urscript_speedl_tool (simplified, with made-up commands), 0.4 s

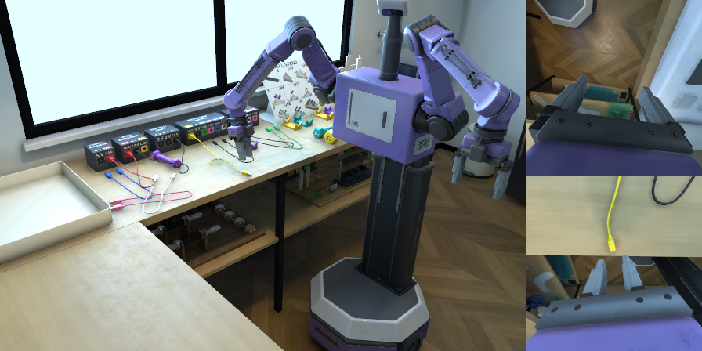R -65 716 1604, 17 98 -12, 60 0 80, 30. L 524 524 996, 0 100 0, 64 0 -77, 94. Base. Camera 801, 0 45 89, 100 0 0

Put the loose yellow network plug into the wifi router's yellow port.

right: speedl(in_tool([0.002, -0.001, 0.021, 0.02, -0.01, 0.00]), a=5)
right: rq_move(174)
left: speedl(in_tool([0.000, 0.000, 0.000, 0.00, 0.00, 0.00]), a=5)
left: rq_move(0)
set_base([0.000, 0.000, 0.000])
